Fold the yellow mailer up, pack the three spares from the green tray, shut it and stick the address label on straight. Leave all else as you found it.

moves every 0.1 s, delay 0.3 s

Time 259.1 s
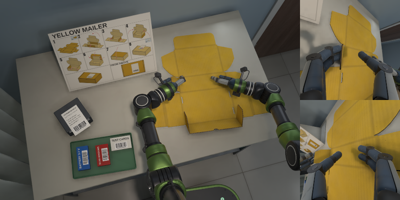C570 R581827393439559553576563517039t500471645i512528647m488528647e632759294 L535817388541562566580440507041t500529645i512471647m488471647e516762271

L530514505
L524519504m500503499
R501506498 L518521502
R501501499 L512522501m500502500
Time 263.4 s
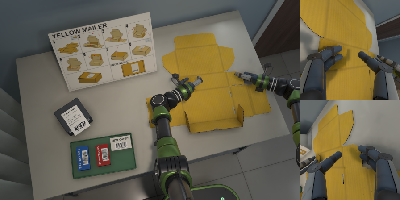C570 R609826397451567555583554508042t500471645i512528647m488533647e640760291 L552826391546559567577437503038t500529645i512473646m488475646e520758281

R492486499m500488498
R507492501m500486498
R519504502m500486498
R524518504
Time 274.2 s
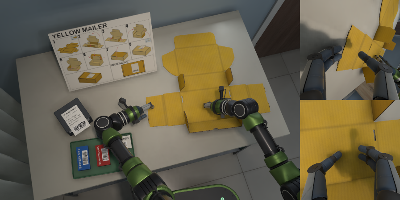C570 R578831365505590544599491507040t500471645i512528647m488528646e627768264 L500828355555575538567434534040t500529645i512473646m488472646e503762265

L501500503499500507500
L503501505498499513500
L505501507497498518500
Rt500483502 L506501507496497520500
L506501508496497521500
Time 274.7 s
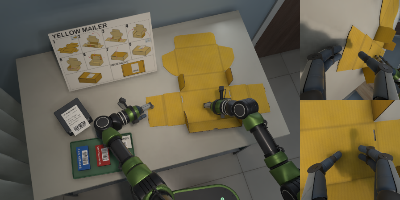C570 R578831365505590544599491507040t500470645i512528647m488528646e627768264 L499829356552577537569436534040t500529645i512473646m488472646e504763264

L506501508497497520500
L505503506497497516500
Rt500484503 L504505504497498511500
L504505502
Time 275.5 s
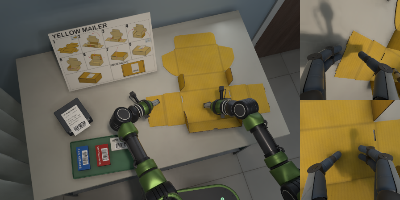C570 R578831365505590544599491507041t500470646i512528647m488528646e627768264 L502830360521592534584465541039t500529645i512473646m488473646e513766259

L507502501
Rt500485501 Lm500498501
hold
L503503499
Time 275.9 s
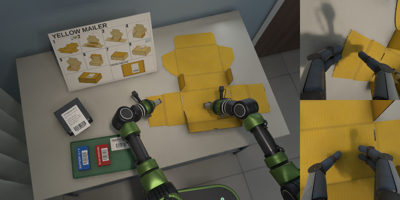C570 R578831365505590544599491507041t500470646i512528647m488528646e627768264 L504830360521592533585466541040t500529645i512473646m488472646e513766258

Lm500501501
Lm500502501
hold
L502502499501500498500m500503501
L501499498502501495500
L500496498504501492500m500504500
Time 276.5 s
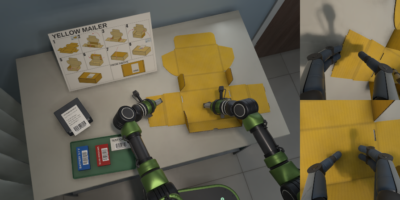C570 R578831365505590544599491507040t500470645i512528647m488528646e627768264 L504830360520592534585466541041t500529645i512473646m488470647e514766258

L499494497506502489500
Rt500486502 L499492497508503487500m500505499
L498491497509503485500m500507499
L499490497509503484500m500508499
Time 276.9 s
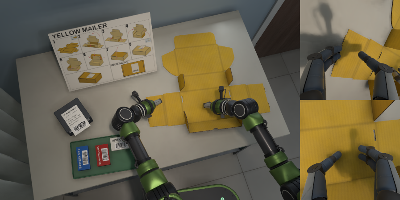C570 R578831365505590544599491507040t500470645i512528647m488528646e627768264 L504829360526590536583460539041t500529645i512473646m488468648e513766258

L499490497509503484500m500509498
L500491498507503487500m500510498
L501495499505502491500m500512497
Lm500513497
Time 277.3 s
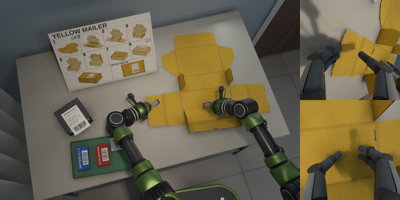C570 R578831365505590544599491507040t500471645i512528647m488528646e627768264 L504826359541581543577444531042t500529645i512473646m488467648e510765259

Lm500514497
L503500500m500514497
Lm500515497
L503499500501500498500m500516497
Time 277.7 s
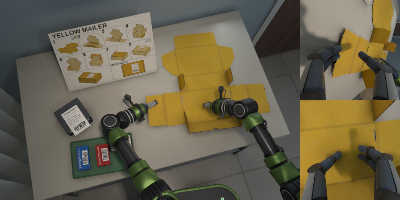C570 R578831365505590544599491507040t500471645i512528647m488528646e627768264 L503824359547576545574438528042t500529645i512473646m488467647e508765260

L503496500503501494500m500516497
L503492499506502489500m500516497
L505489499507503487500m500517496
L506487499508503487500
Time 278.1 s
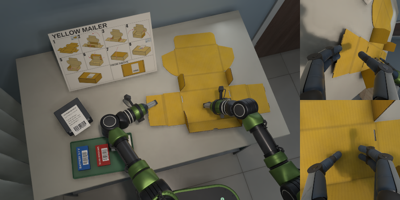C570 R578831365505590544599491507040t500471645i512528647m488528646e627768264 L503824359548575545573437527041t500529645i512473646m488469647e508765260

L510486500506502489500m500517497
L513485500505502491500
L516485502503501493500m500510499
L518486502m500503501
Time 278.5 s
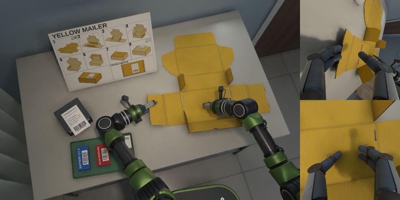C570 R578831365505590544599491507040t500471645i512528647m488528646e627768264 L503819358558566549566427520037t500529645i512473646m488477644e506764262

L518486503m500498502
L514488501500500499500m500489503
L495492499497499501500m500488502
L475500495493499503500
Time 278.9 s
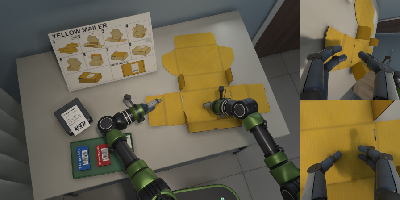C570 R578831365505590544599491507041t500470645i512528647m488528646e627768264 L509815359562561549562424518033t500529645i512473646m488485644e508765260

L463513492490499504500m500494501
L463527491489499505500
Rt500487502 L478539494488499505500
L493543497488499505500
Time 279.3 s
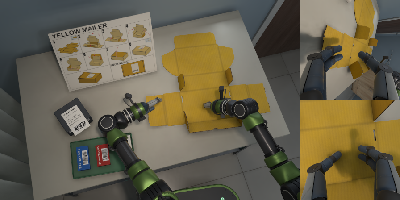C570 R578831365505590544599491507041t500470645i512528647m488528646e627768264 L504814358560565547563426523039t500529645i512473646m488474646e507765261

L503534499
hold
hold
Rt500487503
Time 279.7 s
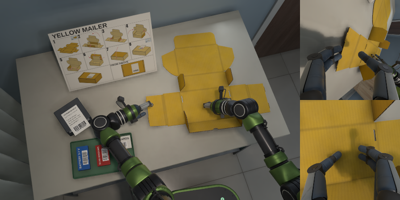C570 R578831365505590544599491507040t500471645i512528647m488528646e627768264 L499826356556573538567433532040t500529645i512473646m488472647e502762266

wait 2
Rt500487502 L502501501
L505501501
L508501501
L509500501
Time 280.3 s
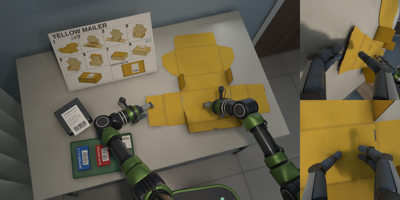C570 R578831365505590544599491507040t500471646i512528647m488528646e627768264 L500828356555574538567434533040t500529645i512473646m488472647e502762266

L509495501
L509491501
L510487501
L511485502
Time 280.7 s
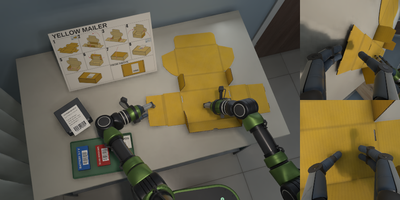C570 R578831365505590544599491507040t500471646i512528647m488528646e627768264 L502828356555575538567434533040t500529645i512473646m488472647e504763265

L513485502
Rt500486501 L515486502
L518487503
L519488503500500500500m500501499
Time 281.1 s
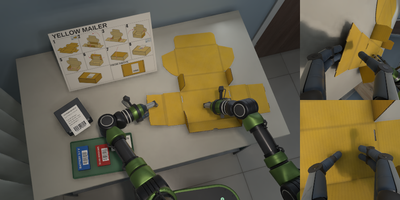C570 R578831365505590544599491507040t500471646i512528647m488528646e627768264 L505825357555575538567434533040t500529645i512473646m488471647e507764262

L522487503m500502499
L525485503
Rt500487502 L528476503
L532467504m500503500
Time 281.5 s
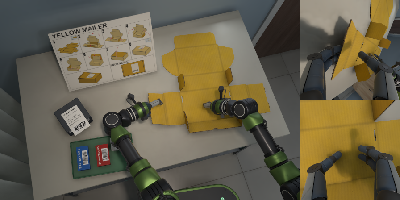C570 R578831365505590544599491507040t500471645i512528647m488528646e627768264 L510820358555575538567434533040t500529645i512473646m488471647e510765259

L535462505
L539464505
L539470505
L534478504m500503499
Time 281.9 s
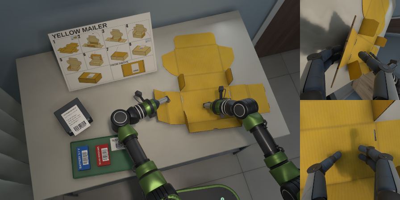C570 R578831365505590544599491507040t500471645i512528647m488528646e627768264 L519813358555575537568434533040t500529645i512473646m488471646e515767255

Rt500487503 L511490501
L484501498m500504499
L463506495500500500500m500503500
L454504494499500501500
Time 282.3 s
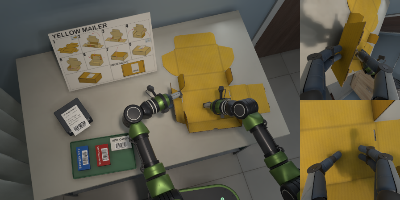C570 R578831365505590544599491507040t500471645i512528647m488528646e627768264 L531803360555575537568434533040t500529645i512473646m488472646e518768252

L453496494497500504500
L458488497496500506500m500501500
Rt500487502 L482486514498500510500
L509488532499500512500m500498500
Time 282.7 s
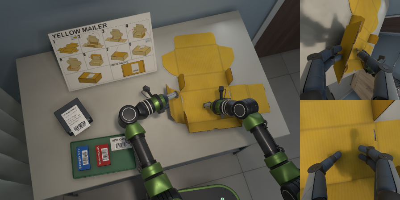C570 R578831365505590544599491507040t500471646i512528647m488528646e627768264 L521804358554575537568434533039t500529645i512473646m488474646e515767255

L531491548501501513500
L541492554502501514500
L547494554503502514500
L551497551503502514500
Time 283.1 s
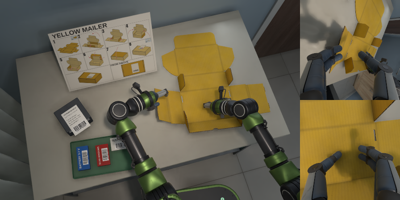C570 R578831365505590544599491507040t500471646i512528647m488528646e627768264 L515801363546581535574443535039t500529645i512473646m488474646e513765261

L555502545503502514500
L559506540503501514500
L559514535503501514500
L555523531503501513500
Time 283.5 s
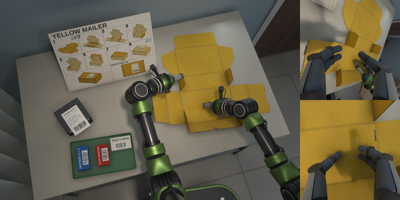C570 R578831365505590544599491507040t500471646i512528647m488528646e627768264 L530799380534586537583454532040t500529645i512473646m488472646e517762272

L540539522503501512500
L522551513503501510500
Rt500488501 L497543503502501507500
L478527497
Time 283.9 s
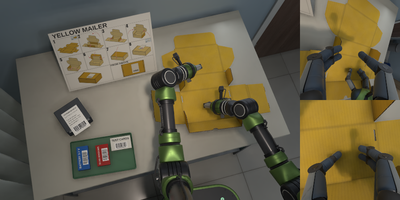C570 R578831365505590544599491507040t500471646i512528647m488528646e627768264 L548804391522590539589466529040t500529645i512473646m488472646e523759279

L466511495
L463508493
Rt500489502 L465510494m500494502
L470512495m500494502
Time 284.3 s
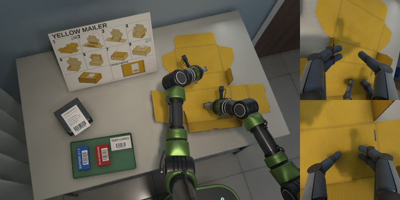C570 R578831365505590544599491507041t500470645i512528647m488528646e627768264 L548815393515590541592472528038t500529645i512473646m488476645e523758280

L480510496
L489503498
L502492499m500501500
L513481501
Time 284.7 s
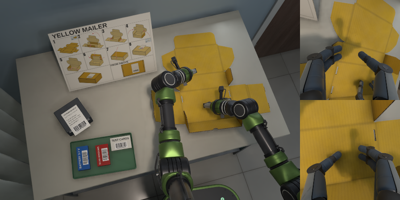C570 R578831365505590544599491507040t500471645i512528647m488528646e627768264 L538818392515590540592473528040t500529645i512473646m488471647e520759280

Rt500489503 L520471502
L521467503
L516474502
hold
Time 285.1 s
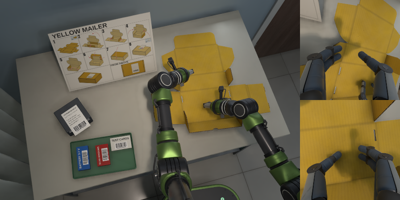C570 R578831365505590544599491507040t500471645i512528647m488528646e627768264 L538815392515590541592472527040t500529645i512473646m488471647e521759279

hold
hold
hold
hold
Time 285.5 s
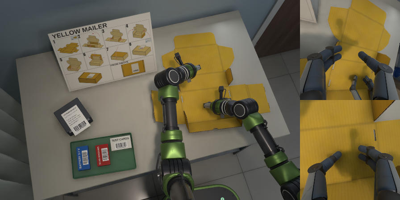C570 R578831365505590544599491507040t500471646i512528647m488528646e627768264 L543807392515590541592472528040t500529645i512473646m488472647e522759279

R501499497500500499500 L500494500
R502486497500500500500 L501490498
R504463497498502504500t500489501 L507490487500501503500
R509441499497504507500t500497500 L516494475500502506500
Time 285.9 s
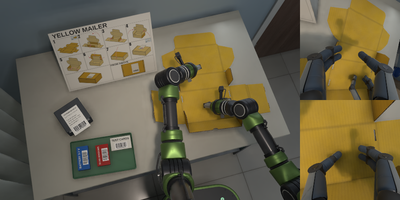C570 R578831365505590544599491507040t500470646i512528647m488528646e628768263 L543807392515590541592472528040t500529645i512473646m488472647e522759279

R524434499496505510500t500507498 L523498464500502509500
R541442501495506511500t500510498 L526500460500503510500
R559461505494506511500 L526502459500503511500
R571479509494506512500t500505499 L526503460500503511500
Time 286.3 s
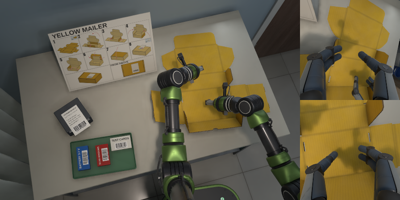C570 R580817365500591542600498504049t500462647i512528647m488528646e629769261 L546805387511591540594477526040t500529645i512473646m488472647e524762273

R578492510494506512500 L525505461500503510500
R581497510494507512500 L525507462499503510500
R582497510494507511500 L521516467499503510500
R581500510494507511500 L517525473499503510500
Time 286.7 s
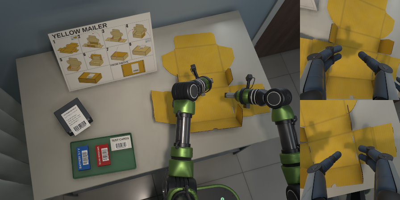C570 R601807366490593536599512497040t500470645i512528647m488528646e632769260 L554806374502591541597488523040t500529645i512473646m488472647e527766262

R574512512495506511500 L511536483500503510500
R562529514494506511500 L506541491500503510500
R543549517494506511500 L503545496500503510500
R526559517494506511500 L501544498500503510500
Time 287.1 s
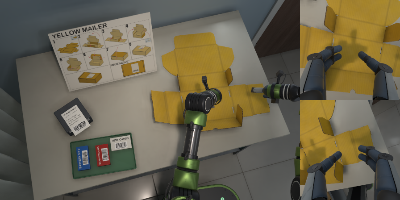C570 R626808369480593532596524489040t500471645i512528647m488528646e636768265 L560812365493591540598499520040t500529645i512473646m488472647e528767255

R512548512496505508500 L500532499500502507500
R505528505
hold
R499502498
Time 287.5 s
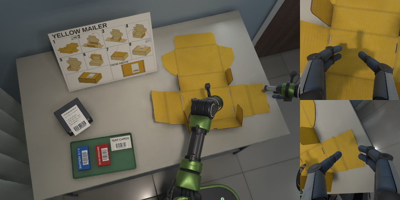C570 R637824374470591527592536482040t500471645i512528647m488528646e642766275 L561826364484590541598510517040t500529645i512473646m488472647e529767255

hold
hold
hold
hold
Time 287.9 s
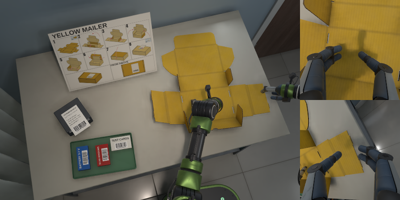C570 R638827374469591528591537480040t500471645i512528647m488528646e642766276 L561827364483590541598511517040t500529645i512473646m488472647e529767255

R499499500
hold
hold
R497505499500500499500 L500507498
R495510499500500498500 L500514498
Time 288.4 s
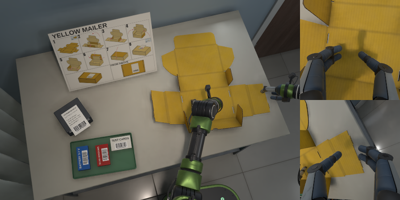C570 R638827375469591528591536480040t500471645i512528647m488528646e642765276 L561828364483590541598511517040t500529645i512473646m488472647e529767255

R494512499 L500517498
R495510499 L500515499
R496506498 L499510499
R495503498 Lt500501501
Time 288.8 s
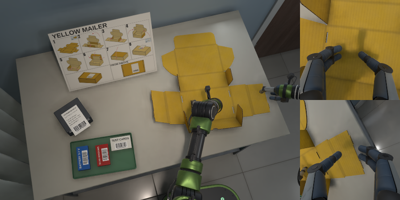C570 R636829375471592527591535480040t500471645i512528647m488528646e642765276 L561831364483590541598511517040t500529645i512473646m488472647e529767256

R494502498 Lt500502501
R492502499m500502501
R492501499 Lm500501499
R492501499m500503501 Lt500503502
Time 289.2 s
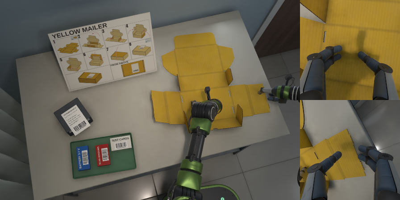C570 R635830374471592528592535480039t500471645i512528647m488526646e642765276 L561831364484589542598510517039t500527644i512473646m488471647e529767256

Rm500502501
R495502498 L498507498t500504502m500502500
Lt500505502m500501500
Rm500499501 Lt500506502
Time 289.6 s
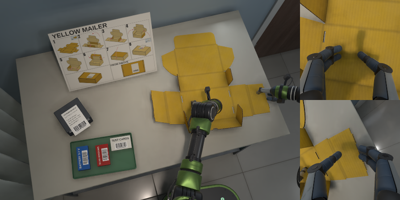C570 R634830375472592528592534480041t500471645i512528647m488530646e641766275 L561831364484590542598509516037t500527645i512473646m488472646e529767256

Rm500498501
Lt500507502
R497502498500500502500m500497501
R498499498501500505500m500496501
R499496497502499509500 Lt500508503m500500501
R500494497503498512500m500495501
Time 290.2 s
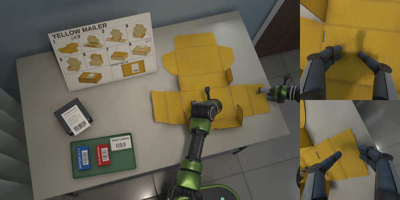C570 R634830375472592528592534480041t500471645i512528647m488531647e641766275 L561831364485590542598509517037t500527645i512473646m488472646e529767256

R501492497503498515500m500493500 Lt500509503
R501490497504497517500m500492499 Lm500499500
R502489497504497518500m500490498 Lt500510502
R501489497504497517500m500488497
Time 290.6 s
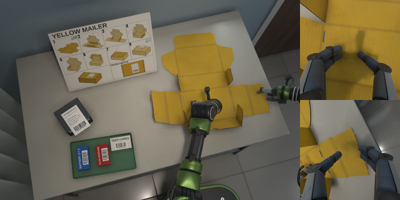C570 R634828374462588530588544483043t500471645i512528647m488533649e642765276 L561831364485590542598509516037t500527646i512473646m488473647e529767256

R500489497504497517500m500487497
R499488497505497518500m500486497 Lt500511502
R496487497505496518500m500485496
R494486496504497516500m500483496 Lt500512502
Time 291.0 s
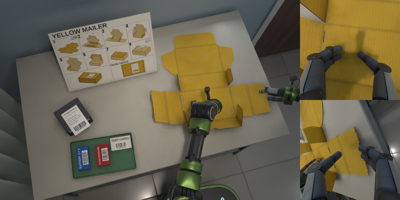C570 R635825373447578533580559489043t500471645i512528647m488534648e646764278 L561831364485590542598509516038t500527646i512473646m488472647e529767256

R491485496503497514500m500482496
R488485496502498511500m500483496 Lt500513502
R485486496501499509500m500484497 Lt500514502
R482487496m500487498
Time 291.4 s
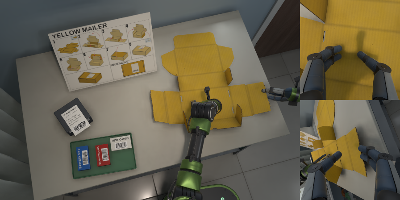C570 R635820373434567534569572495042t500471645i512528647m488531646e648763281 L561831364484589542598509517037t500526645i512473646m488472647e529767256

R481487497m500494501 Lt500515502
R482487497m500501502
R495489499499500500500m500509503
R517495501496500497500m500511503 Lt500514501
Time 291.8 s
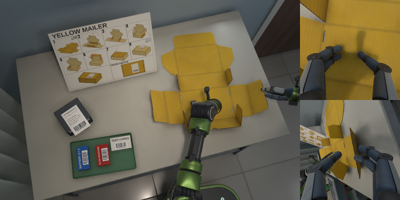C570 R630815372429562534564576496034t500471645i512528647m488515643e647764279 L561831364484589542598509517039t500528645i512473646m488472647e529767256

R534506503493501494500m500510502
R541519503491501493500m500507501 L501508498498500502500
R531532501490501492500
R515542499490501492500m500502500
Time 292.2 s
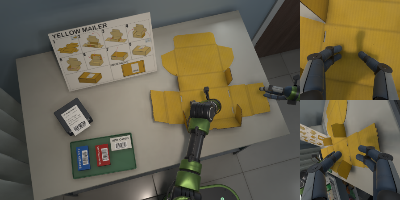C570 R632813372430564532566575494038t500471645i512528647m488524646e647764279 L560831364485589542598509517040t500529645i512473646m488472647e529767256

R501539498491500493500 Lt500513502
R496526498494500495500
Lt500513503
R499504499
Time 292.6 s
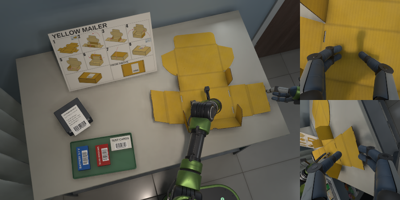C570 R639825372436572525571569485040t500471645i512528647m488528646e652761286 L561831364484590541598510517040t500530645i512473646m488472647e529767256

hold
Lt500512503
R498500500
R486500498
R474499497
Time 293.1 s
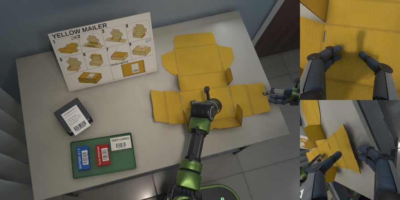C570 R639828372437574523573566483040t500471645i512528647m488528646e652760287 L561831364484590542598510517040t500530646i512473646m488472647e529767256

R465494495 Lt500513502
R464485495
R466473495
R470463495
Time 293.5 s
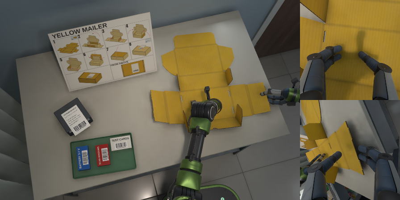C570 R633828371438575523573566483040t500471645i512528647m488528646e648762284 L561831364484590541598509517040t500529646i512473646m488472647e529767256

R470456495m500499500 Lt500513501
R469455495
R464457495m500497500
R462462494
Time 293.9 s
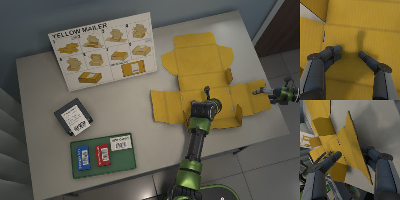C570 R623818370438575523573566483041t500471645i512528647m488530647e642766276 L561831364484590541598509517040t500529646i512473646m488472647e529767256

R461469494m500496500
R466477495
R489490498m500496499 Lt500512502
R516501502m500496499
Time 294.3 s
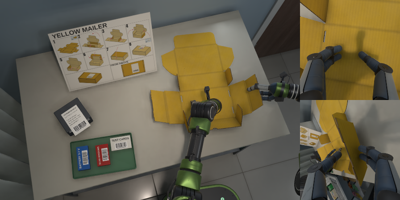C570 R611805368438575523573566483041t500471645i512528647m488530647e638767269 L561831364484590541598509517040t500530645i512473646m488472647e529767256

R537506505500501500500
R546504507500501498500
R547496507499501495500
R542487508498500492500
